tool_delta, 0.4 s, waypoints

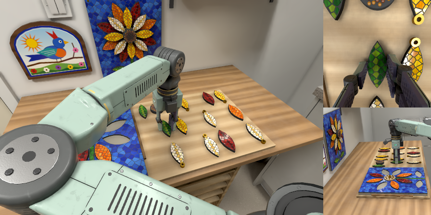R 19 450 433, 0 100 0, 95 0 30, 33. Base. Camera 485, 0 65 76, 100 -1 0

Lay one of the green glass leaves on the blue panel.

R497494466500500491494 B500500500
